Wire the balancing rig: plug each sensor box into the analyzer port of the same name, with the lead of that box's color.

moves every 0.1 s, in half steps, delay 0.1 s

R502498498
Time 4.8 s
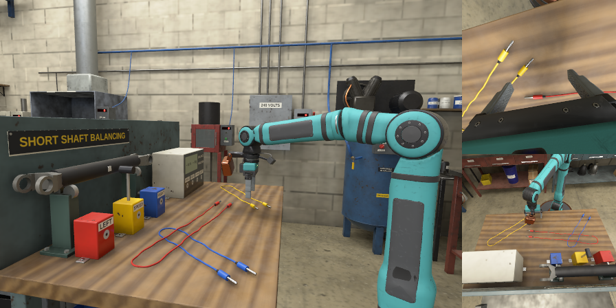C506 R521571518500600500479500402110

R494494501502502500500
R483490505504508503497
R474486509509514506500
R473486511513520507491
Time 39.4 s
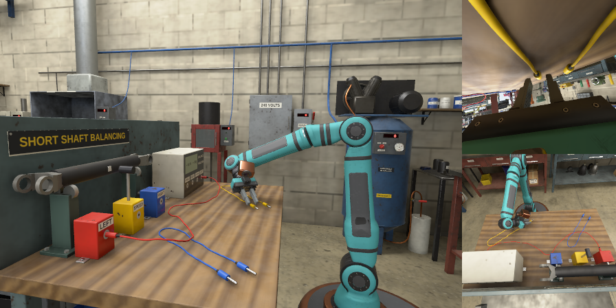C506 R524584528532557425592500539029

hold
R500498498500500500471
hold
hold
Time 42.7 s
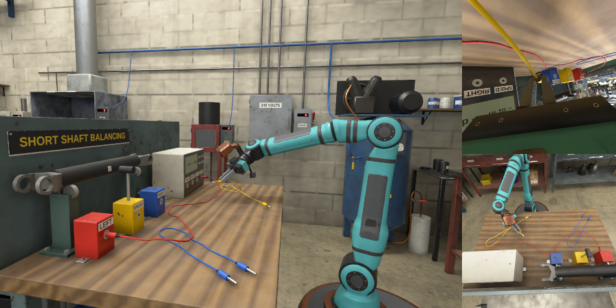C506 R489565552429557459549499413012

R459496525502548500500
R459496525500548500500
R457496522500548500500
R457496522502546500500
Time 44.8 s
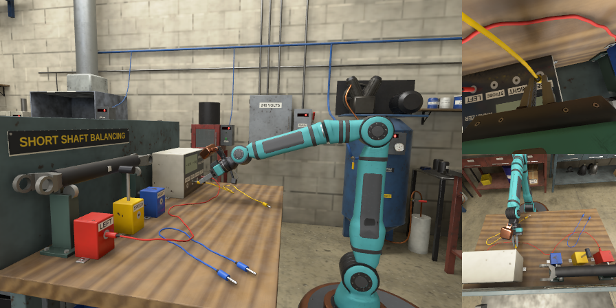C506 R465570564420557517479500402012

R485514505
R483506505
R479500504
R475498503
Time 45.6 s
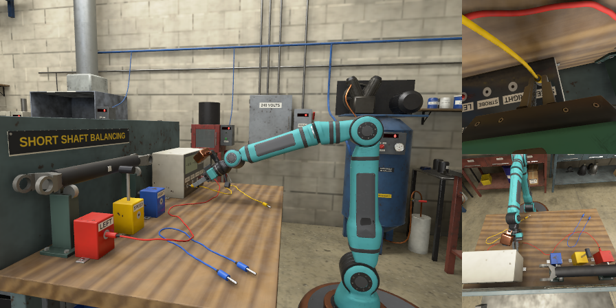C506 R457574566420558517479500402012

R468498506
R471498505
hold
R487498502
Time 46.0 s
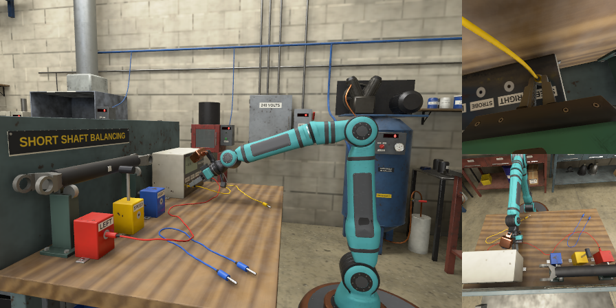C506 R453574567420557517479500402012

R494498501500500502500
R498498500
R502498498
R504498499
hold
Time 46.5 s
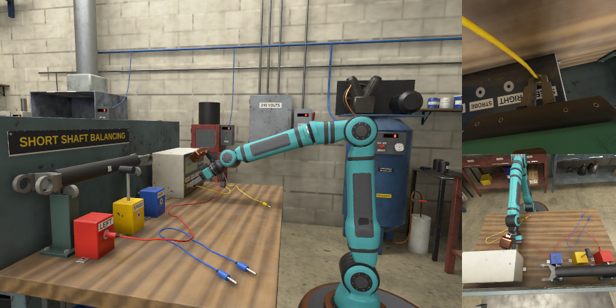C506 R453574567420558517479500402012

R504496499500500500500
hold
hold
hold
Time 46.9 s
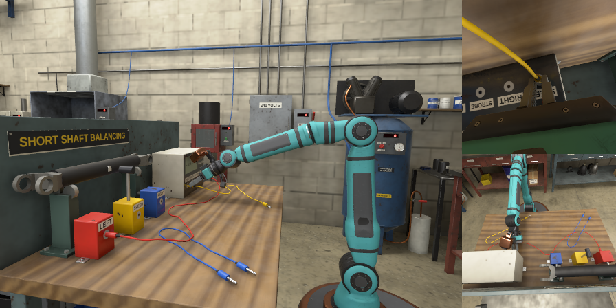C506 R453574567420557517479500402012

R504496499500500500517
hold
hold
hold
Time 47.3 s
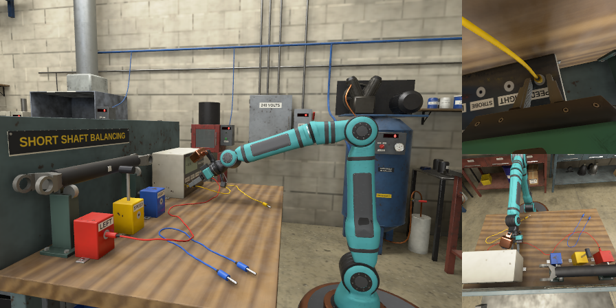C506 R453574567420557517479500402029

R502496498
R511482498
R523466494500498500500
R541456489500492500500
R556456484500482500500
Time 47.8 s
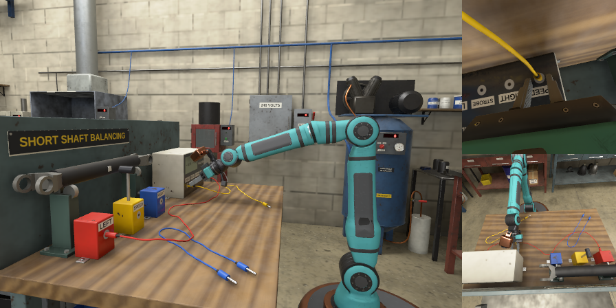C506 R455572566420557517480500402029

R563466481500472498500
R563472479502462500500
R559480477502456500500
R560484475500452500500
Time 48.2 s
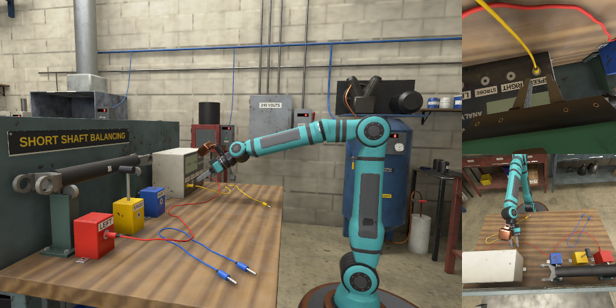C506 R464566564419558506493500400029

R558486474500450500500
R559486477500450500500
R559488477502450500500
R562490475500452498500
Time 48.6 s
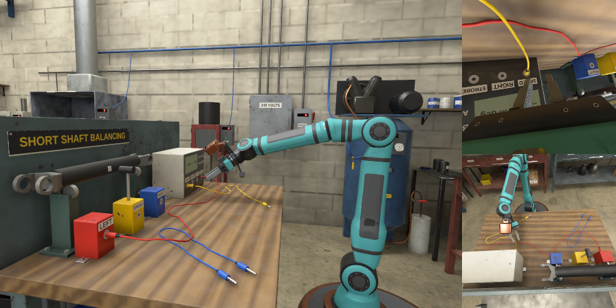C506 R474564560420558483521501402029

R562494475500452498500
R562494475500452498500
R562496475500450498500
R562498475500450498500
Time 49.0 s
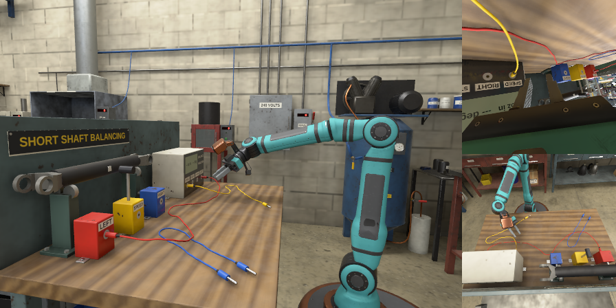C506 R484562555428558462547501412029

R562500475502450498500
R561500477502452498500
R562502475500452498500
R564504476501452496500
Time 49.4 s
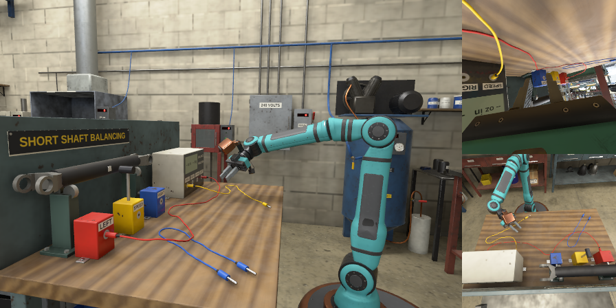C506 R494562551441559444570502429029

R564506476501450496500
R564506476501450496500
R561508477500450498500
R561510477500452498500
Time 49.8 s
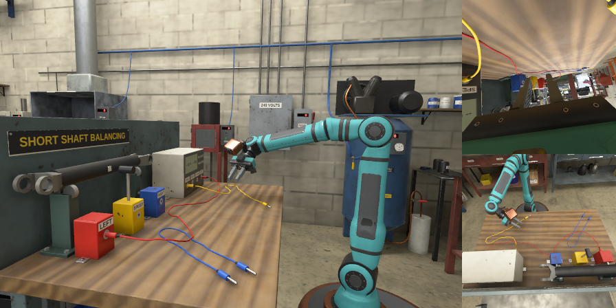C506 R504563547459559430587502451029

R561512477503452496500
R564512476503450496500
R561514477503450496500
R561516477503450496500
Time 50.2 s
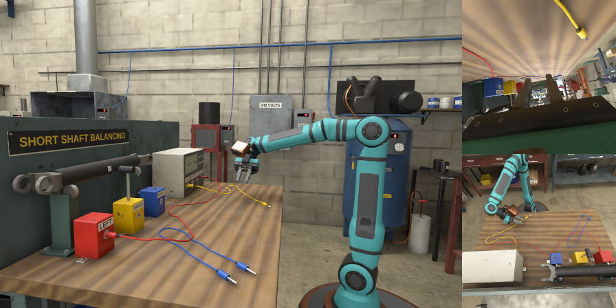C506 R514564543480560422597502477029

R561518477503452496500
R561520479503452496500
R559522479501452496500
R557522480501452496500
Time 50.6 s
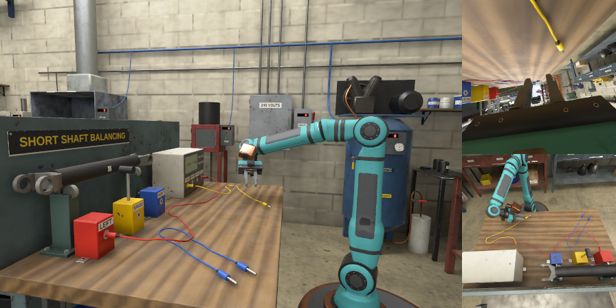C506 R524567540503561421600502505029

R552522482502456498500
R548522483502462498500
R544522482502470498500
R539520485500480498500
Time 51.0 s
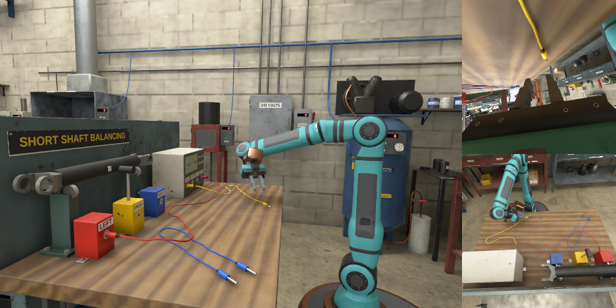C506 R533571536524561425595501530029

R529514489
hold
hold
hold
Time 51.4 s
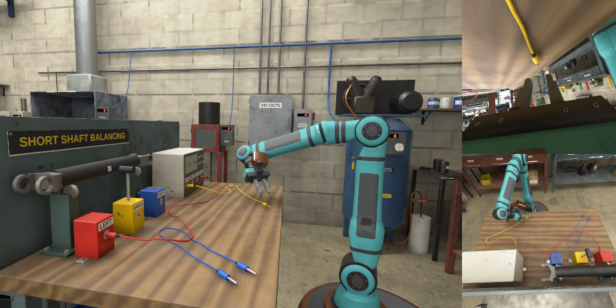C506 R538574534530561427592500539029

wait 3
R502498498
hold
hold
R503514496
R503532496
R503546496
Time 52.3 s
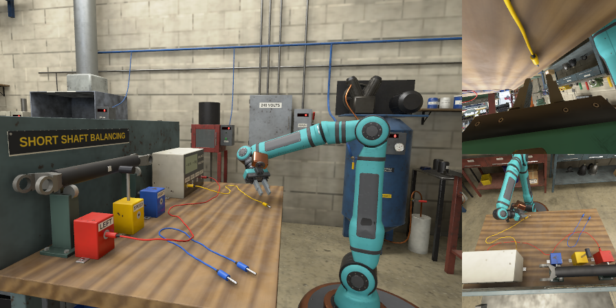C506 R538576534531561427592500539029

R503550496
R502542498
R502532498
R502520500
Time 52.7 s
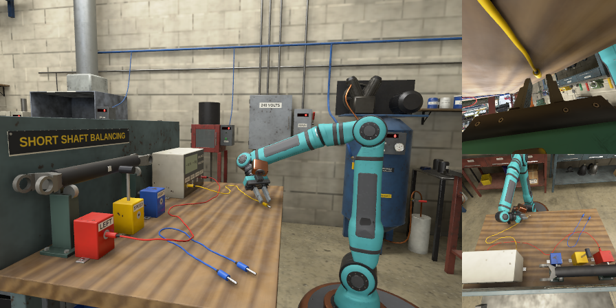C506 R539584534531561427592500539029

hold
hold
R500498498502500500471
hold
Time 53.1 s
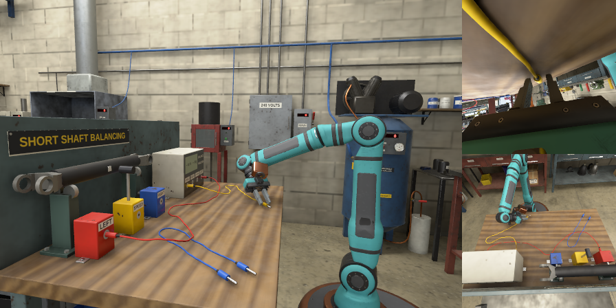C506 R539586534531561427592500539029

hold
hold
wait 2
R499480496
R492464488500502500500
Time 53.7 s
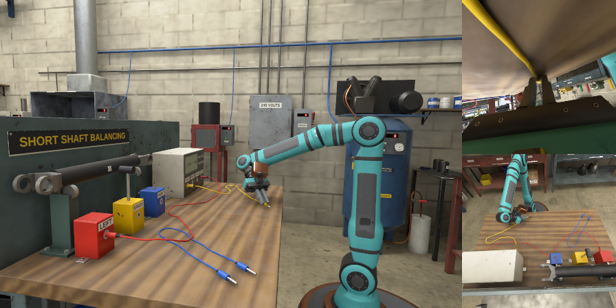C506 R538585534531562427592500539012

R480450476500512500500
R468448465498522500500
R456452453498534502500
R447458445500540502500
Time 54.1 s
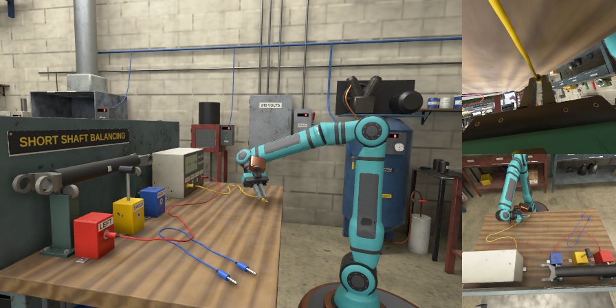C506 R534578530525562425595499532012

R442464440500546502500
R439470437500548500500
R437474435500550502500
R435478435500550502500
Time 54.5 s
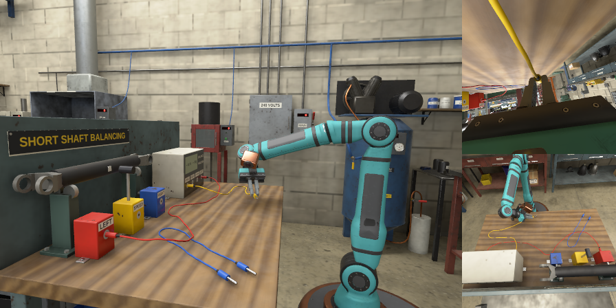C506 R524572520506562422600499507012

R435480435500550502500
R435482437500550502500
R435484435500550502500
R435486437500550502500
